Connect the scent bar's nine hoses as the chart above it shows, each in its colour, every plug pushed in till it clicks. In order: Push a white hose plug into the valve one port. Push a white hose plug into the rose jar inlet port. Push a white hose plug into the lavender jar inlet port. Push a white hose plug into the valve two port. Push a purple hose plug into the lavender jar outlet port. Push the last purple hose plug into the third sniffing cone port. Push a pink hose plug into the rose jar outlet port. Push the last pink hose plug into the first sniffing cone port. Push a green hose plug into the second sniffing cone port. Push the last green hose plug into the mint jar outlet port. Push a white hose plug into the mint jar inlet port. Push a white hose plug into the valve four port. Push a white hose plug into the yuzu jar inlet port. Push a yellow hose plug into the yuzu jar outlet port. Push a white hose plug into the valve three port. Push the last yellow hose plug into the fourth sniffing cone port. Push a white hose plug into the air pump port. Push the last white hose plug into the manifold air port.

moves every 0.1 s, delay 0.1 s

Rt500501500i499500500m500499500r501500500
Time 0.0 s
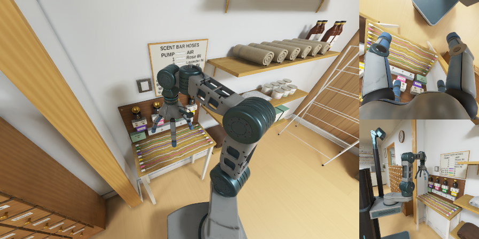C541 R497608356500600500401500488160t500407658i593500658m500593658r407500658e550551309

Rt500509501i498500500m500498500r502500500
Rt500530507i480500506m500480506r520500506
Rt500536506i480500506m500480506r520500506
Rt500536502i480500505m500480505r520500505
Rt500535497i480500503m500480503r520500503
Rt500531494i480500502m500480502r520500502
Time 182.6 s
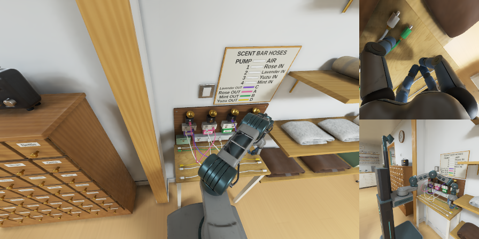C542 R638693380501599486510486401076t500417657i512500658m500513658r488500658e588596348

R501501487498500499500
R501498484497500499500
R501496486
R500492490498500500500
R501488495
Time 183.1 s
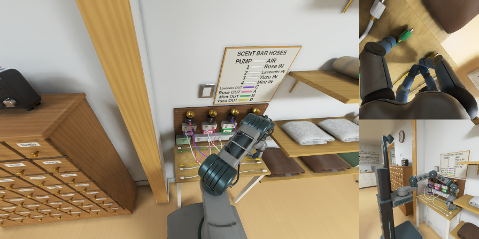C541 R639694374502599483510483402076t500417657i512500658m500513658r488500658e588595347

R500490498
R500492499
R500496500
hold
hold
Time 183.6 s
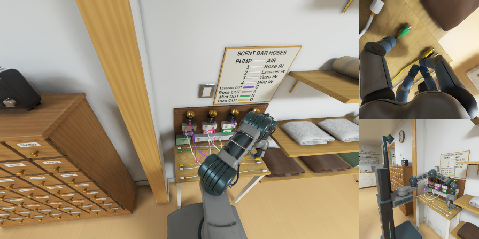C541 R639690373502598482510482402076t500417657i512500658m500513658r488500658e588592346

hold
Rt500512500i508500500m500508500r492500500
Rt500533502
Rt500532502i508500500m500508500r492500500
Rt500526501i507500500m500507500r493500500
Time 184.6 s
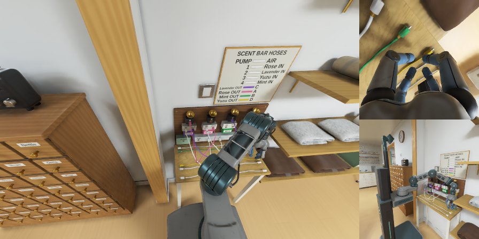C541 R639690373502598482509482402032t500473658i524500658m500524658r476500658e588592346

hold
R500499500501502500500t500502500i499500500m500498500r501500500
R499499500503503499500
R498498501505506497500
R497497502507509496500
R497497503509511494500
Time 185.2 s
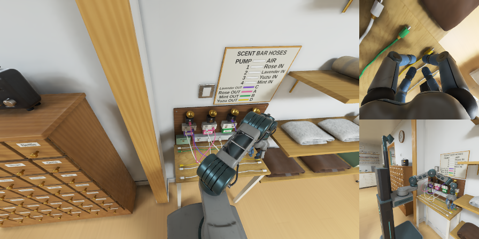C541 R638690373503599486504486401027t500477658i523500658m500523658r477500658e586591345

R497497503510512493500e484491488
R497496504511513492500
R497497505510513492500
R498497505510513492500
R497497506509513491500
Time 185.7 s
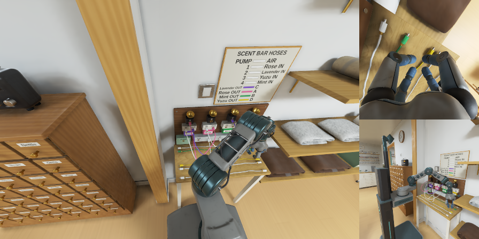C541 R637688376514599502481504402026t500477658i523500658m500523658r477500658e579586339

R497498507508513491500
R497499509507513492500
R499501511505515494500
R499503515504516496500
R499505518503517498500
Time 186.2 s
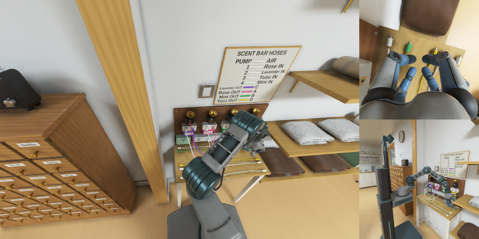C541 R637687380529595510459522411026t500477658i523500658m500523658r477500658e571584338

R498506520502518500500
R499505519501516500500
R500505516501514500500
R500504511501510500500e499512509
R500502506500506500500e499509506
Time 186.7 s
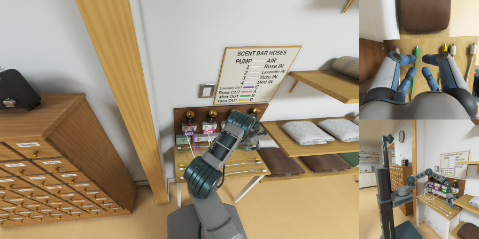C542 R636690389532595504435525428026t500477658i523500658m500523658r477500658e570590346

Re499505503
R501500501
R501500501
hold
hold
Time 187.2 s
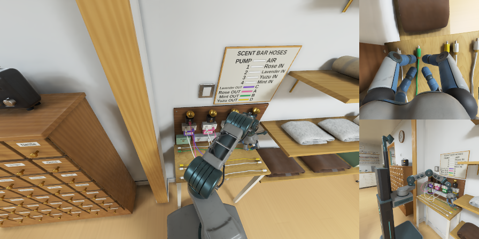C541 R636690391533595502432525432026t500477658i523500658m500523658r478500657e570593348

R501501501500500501500
R502503501
R505507501499501502500
R506510502498501503500
R507512502498501503500
R505512502498500504500
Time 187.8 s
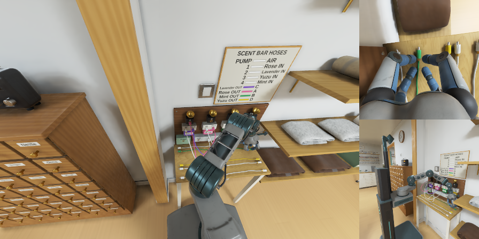C541 R638693391530595501431522432026t500477658i523500658m500523658r478500657e573595349

R504510501499500504500
R502508501499500503500r499500500
R501506501499501502500
R500505501m500501500
Rm500502500
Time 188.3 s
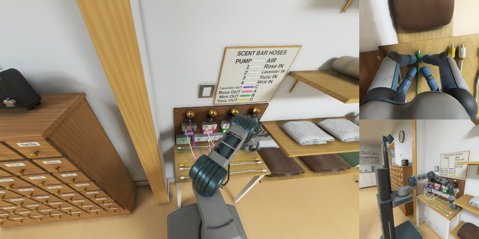C541 R640697392524597501429518431025t500477658i523500658m500521657r477500657e578598350

hold
Rm500503501
hold
R500504501498500500500m500503502
Rm500504502r498500502
hold
Rt500506500i494500500m500498501r503500501
Rm500497501r504500501
Rt500506500i494500500
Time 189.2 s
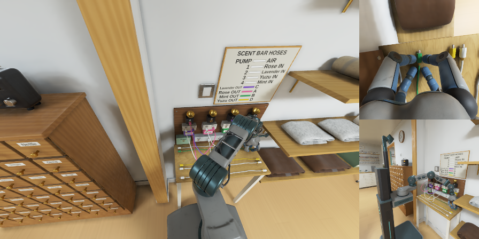C541 R640697392524597501430518431024t500478658i522500658m500521657r479500657e578598350

Rt500506500i494500500m500497501r504500501
Rt500506499i494500499m500496500r504500500
Rt500501499i499500499r505500500
Rm500496500r505500500
Rm500496500r505500500
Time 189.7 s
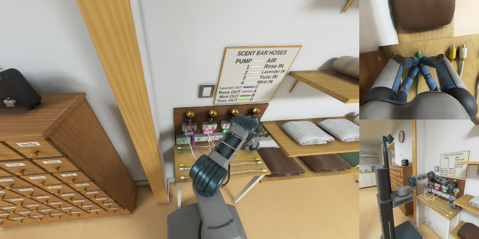C541 R640697392524597501430518431010t500485658i516500658m500515657r486500657e578598350

Rr505500500
Rm500495500r506500499
Rm500495500r501500499
Rm500494500r501500499
Rt500504498i492500496m500492495r510500495
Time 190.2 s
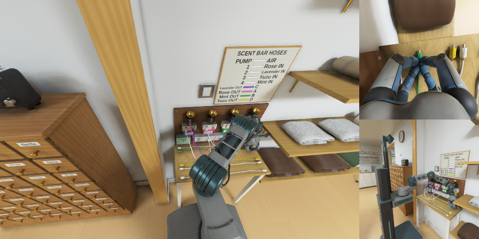C541 R640697392524597501429518432009t500485657i517500658m500513658r488500659e578598350

Rt500505498i491500496m500492495r511500495
Rm500492495
R499503501t500505498m500491495r512500495
R499500500498500499500t500506497i491500495m500489494r513500493
R498497500498500498500i489500495m500488494r514500493
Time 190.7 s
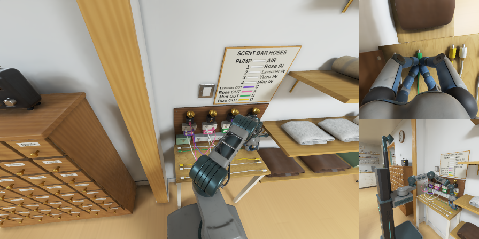C541 R640697392524597501429518432007t500485657i515500657m500511658r489500658e578598350

R496493500498499496500t500507496i488500494m500487493r515500492
R495488500498498493500t500508496i487500493m500486492r516500491
R494485500499497491500t500509495i486500492m500485491r517500490
R494486499499496491500t500510495i485500492m500484490r518500489
R496488497499497492500i483500491m500483490r519500489
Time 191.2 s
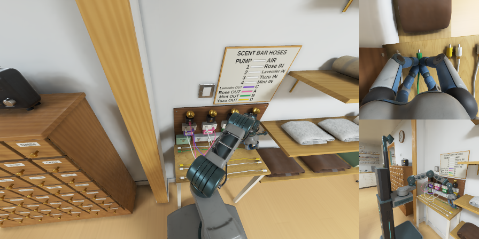C542 R638693391532595501433523430006t500486657i515500657m500511657r489500658e572595349

R498492498499498495500t500511494i482500490m500482489r520500488
R499496499500498497500t500512493i481500489m500481488r521500487
Rt500513493i480500488m500480487r523500486
Ri479500487m500478486r524500485
Rt500514492i478500487r525500484
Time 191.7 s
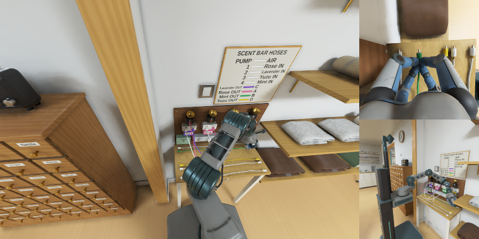C541 R637689391540592502438529427006t500486657i515500657m500511657r490500658e567592348

Rt500515492i477500486m500477485
R500499500t500516491i476500485m500476484r527500482
R499495499500499498500i475500484m500475483e494501498
R498489497500498496500t500517490i474500483m500474482r528500480
R496479493500495493500t500518489i473500482m500473481r529500479
R496469490501493490500i472500481m500472480r530500478
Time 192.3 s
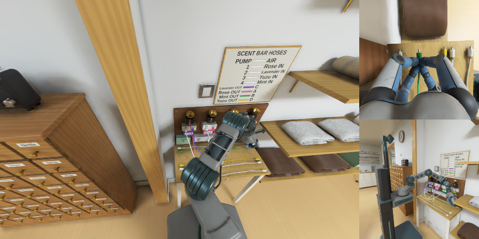C541 R637687390543590503440530426005t500486657i515500657m500510657r490500658e565591347

R495459489501492486500t500519489i471500481m500471479r531500478
R495452490502492484500t500520488i470500480m500470478r532500477
R497449494502493483500t500521487i469500478m500469477r533500475
R500447496503495482500i468500478
R501446498504496481500t500522486i467500476m500467475r535500473
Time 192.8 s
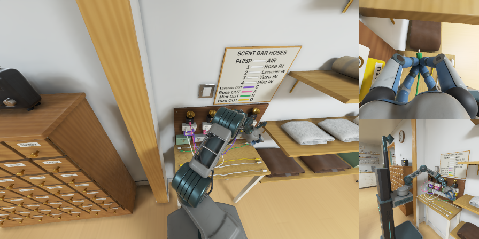C541 R636665386563577513460545420005t500486657i515500657m500510657r490500657e551578336

R502445499504497481500i466500476m500467474
R503446499504497482500t500523485i465500475m500466473r536500472
R504447499504497482500t500524485i464500474m500465472r537500471
R505447498504497483500t500525484i463500472m500464471r538500469
R506446498504497483500t500523485i465500475m500466473r535500472
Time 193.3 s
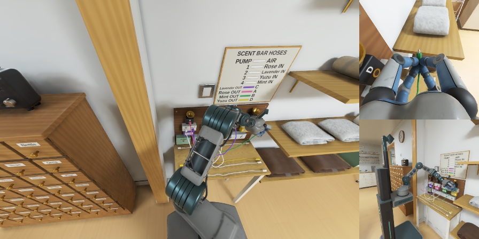C541 R637635385583551523484561422005t500486657i515500657m500510657r491500657e539569327

R507447497505497483500t500522486i467500476m500468475r534500474
R506447497505496484500t500521487i468500478m500469477r533500476
R507447497505497484500t500524485i464500474m500465472r537500471
R507448498505497485500t500521487i468500478m500469476r533500475e496496489
R507451499504498488500t500522486i466500476m500467474r535500473e497497491
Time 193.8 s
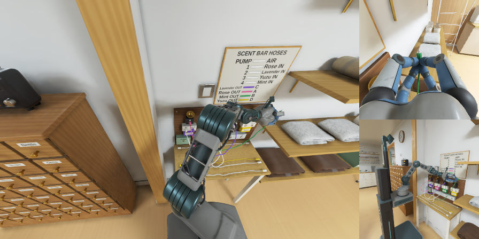C541 R641606384592522531508569428005t500486657i515500657m500510657r491500657e534564320

R506452499504498490500i467500476m500468475r534500474
R505456501503499493500t500521487i468500477m500469476r533500475
R504460501502500495500
R503467501501500496500
R502472500
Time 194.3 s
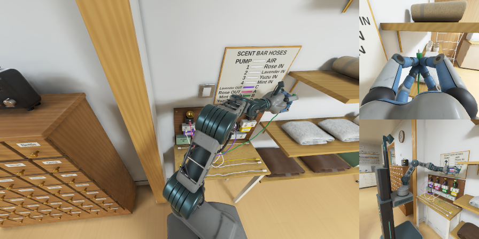C541 R644581384594505534521571433005t500486657i515500657m500510657r491500657e533561316

R502480500
R501485500501500499500
R500488500
R500489500
R499490500
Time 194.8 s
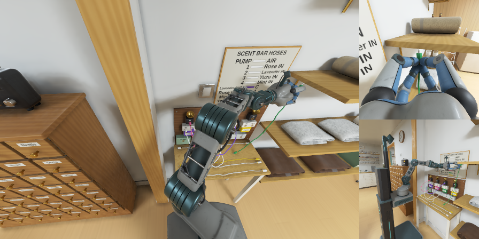C541 R645570384594502534523571433005t500486657i515500657m500510657r491500657e532560315

R499491500
R497491500
R496491500
R495493499
R494494499
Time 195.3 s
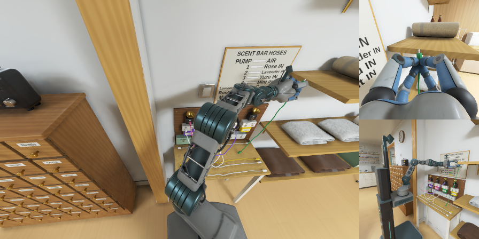C541 R644565384594502534523571433005t500486657i515500657m500510657r491500657e531559314

R494494499
R494494500
R495496500
R495497500
R496498500
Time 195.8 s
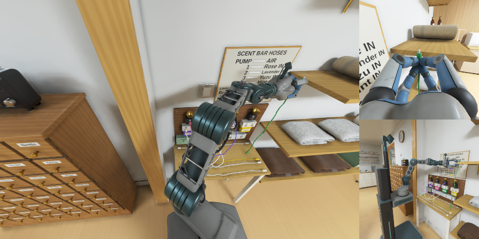C541 R641563384594502534523571433005t500486657i515500657m500510657r491500657e529558313

R497498500
R498499500
hold
hold
hold
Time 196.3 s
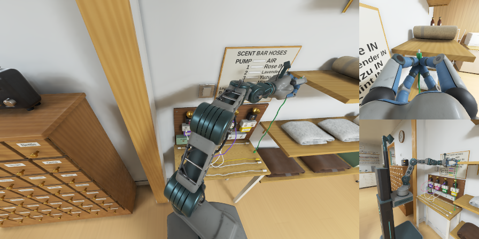C541 R639562384594502534523571433005t500486657i515500657m500510657r491500657e528558312

hold
hold
hold
hold
hold
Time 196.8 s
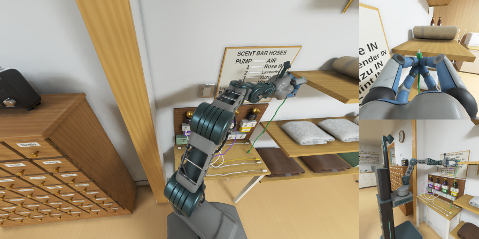C541 R639562384594502534523571433005t500486657i515500657m500510657r491500657e528558312

hold
hold
hold
hold
hold
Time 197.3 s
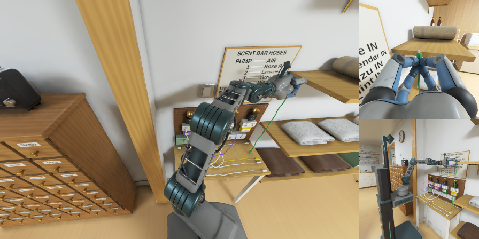C541 R639562384594502534523571433005t500486657i515500657m500510657r491500657e528558312

hold
hold
R500499500
hold
hold
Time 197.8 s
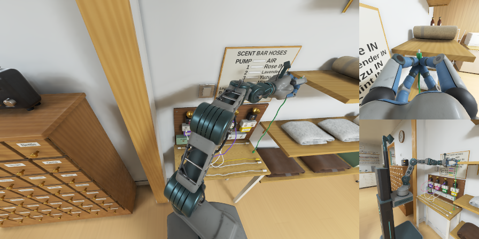C541 R639562384594502534523571433005t500486657i515500657m500510657r491500657e528558312

R500499500
hold
hold
R499501500
hold
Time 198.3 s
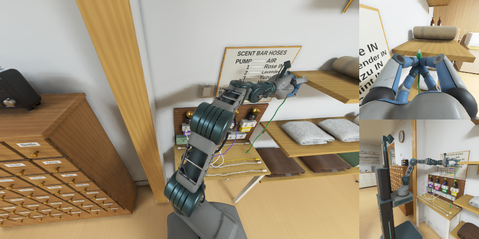C541 R639562384594502534523571433005t500486657i515500657m500510657r490500658e528557312

R500501499
R501501499
R500501500
R500501500
hold
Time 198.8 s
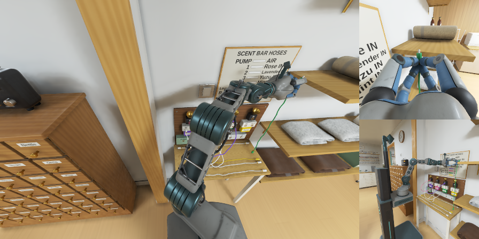C541 R639562383594502534523571433005t500486657i515500657m500510657r490500658e528557312

hold
hold
hold
hold
hold
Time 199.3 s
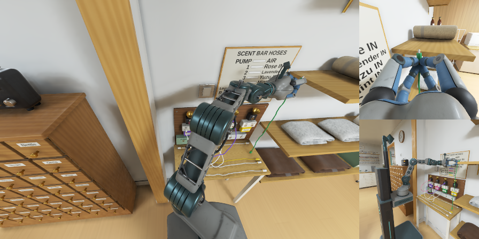C541 R639562383594502534523571433005t500486657i515500657m500510657r490500658e528557312

hold
hold
R497505500499499501500
R492511499499498503500
R485519497498497505500
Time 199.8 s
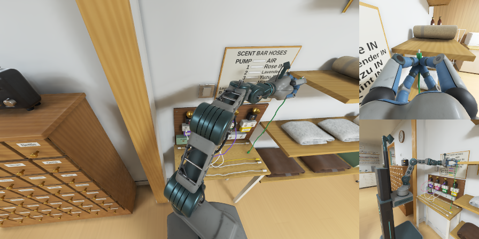C542 R639563384594503535523571433005t500486657i515500657m500510657r490500658e528557312

R478526496497495507500
R468532495496492509500
R461534494495490510500t500524484i464500473m500465472r537500470
R456532493495489510500t500526482i461500469m500462468r540500466
R455530493494487510500t500529480i458500465m500459463r543500461
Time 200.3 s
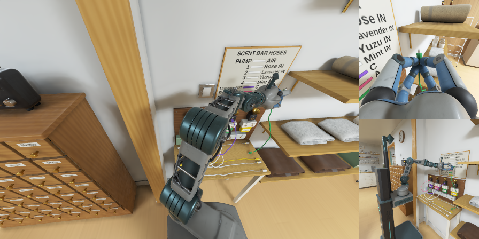C541 R625578382588517545522570432005t500486657i515500657m500510657r491500657e520554301

R455529493494487510500
R455528493493487510500
R456528493493486509500
R457525493493485509500e488498472
R459523493492485508500
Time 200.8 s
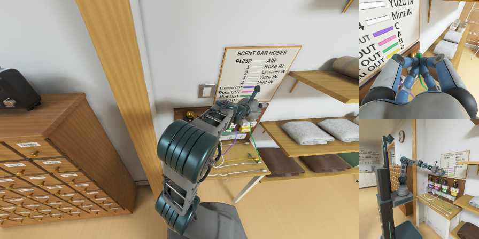C542 R600594378571536561527566430004t500486657i515500657m500509657r491500657e510551285

R460521493491484508500
R461521494491484508500
R462520493491483507500
R462519493490483506500
R464519494490483506500
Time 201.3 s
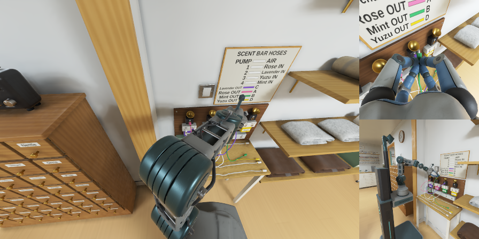C541 R578606374546554571539560430004t500486657i515500657m500509657r491500657e505551274

R467520496490483505500
R472520497489483505500
R480522499489483504500e505501517
R488525501489484504500e510501524
R495527503489484503500
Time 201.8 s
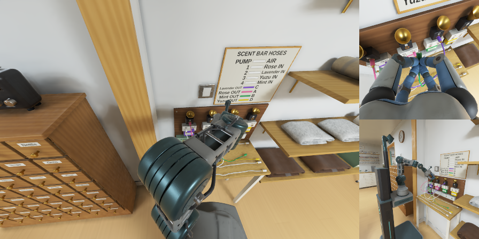C541 R561617372519570569556550434004t500486657i515500657m500509657r492500657e505551275

R499527503489483503500
R501525505490484502500t500527481i460500468m500462467r540500465
R501522509492486501500t500528481i459500467m500461466r540500464
R500516511494490501500t500529480i458500465m500459464r542500462
R499510512496494501500t500525484i463500472m500465471r537500470
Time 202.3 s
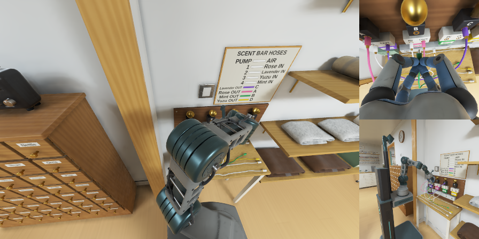C542 R559631374498582557572541444004t500486657i515500657m500509657r492500657e516552288

R499505511t500521487i468500478m500470477r532500476
R500502508
R500500504500500500500m500469477
hold
hold
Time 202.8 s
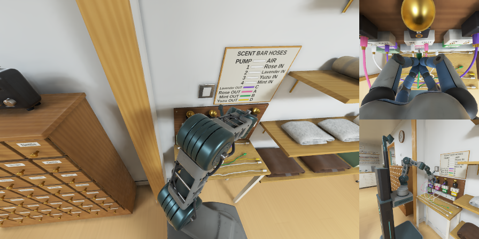C541 R558634378494584554574540446004t500486657i515500657m500509657r492500657e520553293

hold
R500499502498500499500
R500497505494500499500
R500495509489500499500
R500493513485500499500
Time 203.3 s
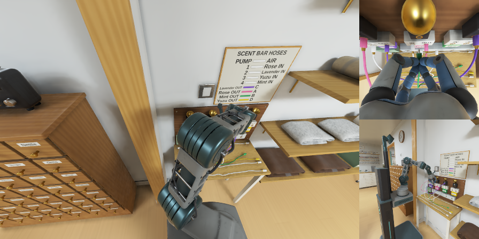C541 R558633380495587549575536444004t500486657i515500657m500509657r492500657e520554295

R499493514484501499500
R499493514485501499500
R499495512490500499500
R499498511495500499500
R499499508
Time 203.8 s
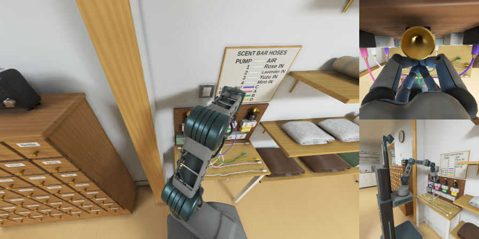C542 R558630386497596527575520437004t500486657i515500657m500509657r492500657e524556307

R500499506501500500500
R500499504503500500500
R500500503504500500500t500524484i464500473m500466472r535500471
Rt500526482i461500469m500462468r539500466
Rt500529480i458500465m500460464r542500462
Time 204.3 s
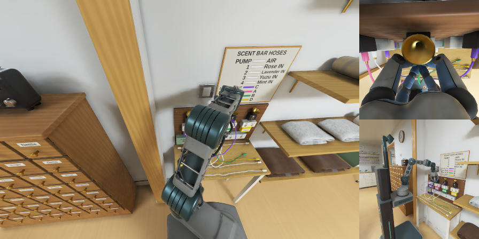C541 R558630388497596529575521437004t500486656i515500657m500509656r492500657e524556308

hold
Ri458500464
hold
R500498504
R499498506
R499498508
R499498510
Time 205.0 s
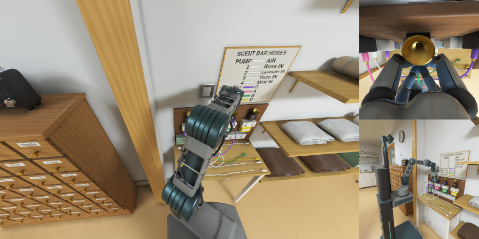C541 R557630388497596528575521437003t500486656i515500657m500509656r492500657e524556309

R498498512
R498498514
R498499512
hold
hold
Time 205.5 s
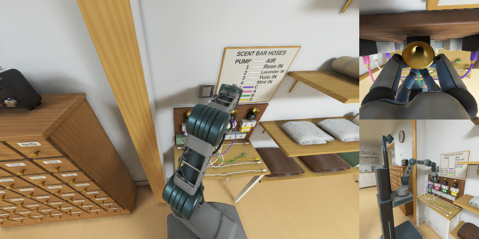C541 R557630390497596527574520436003t500486656i515500657m500509656r492500657e525557311

R499499509503499500500
R499499507
R500499504
R500498502
hold
R500498503
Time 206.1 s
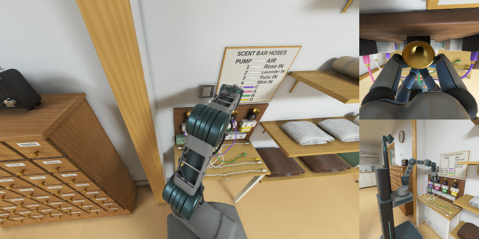C541 R557630389497596528574521437004t500486656i515500657m500509656r492500657e525557310

R499498506
R499498509
R498498512
R498498513
R498499513
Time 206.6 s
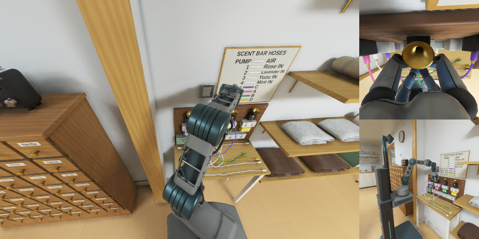C541 R557630390497596527574520436003t500486656i515500657m500509656r492500657e526557312

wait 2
R499499513
R499499511
R499499508
R500500504
R500500500
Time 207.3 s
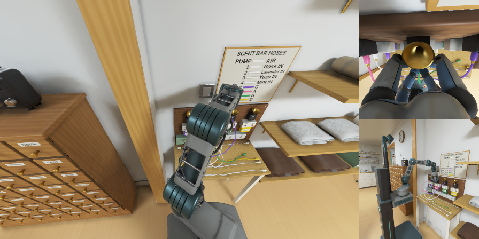C541 R557630390497596527574520436003t500486656i515500657m500509656r492500657e526557311

R500500498
R500499498
R500499498
hold
hold
Rt500527482i460500468m500463468r538500466
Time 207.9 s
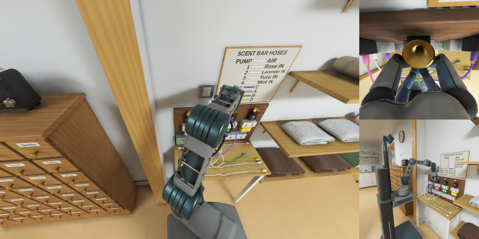C542 R557630389497596529575522437004t500486656i515500657m500509656r492500657e525556309

Rt500515490i475500482m500479483r521500482
Rt500499498i497500496m500503497r496500496
Rt500491501i508500500m500514501r485500501
Rt500490502i509500501m500514502r484500502
hold
Rt500498501i504500501m500504501r495500501
